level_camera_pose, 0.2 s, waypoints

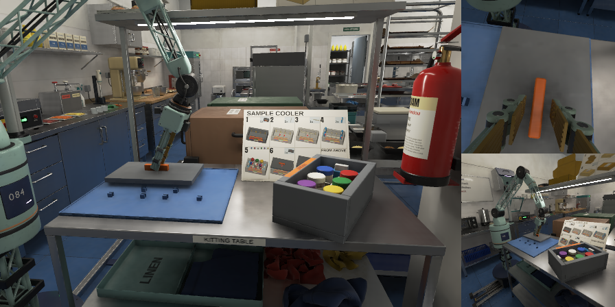R -300 369 1158, -41 91 6, 14 0 99, 44. Base. Camera 1302, 0 28 96, 100 2 0
R425592540459591506514500599044 B500500500

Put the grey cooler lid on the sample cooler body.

R425593540460591506514500599044
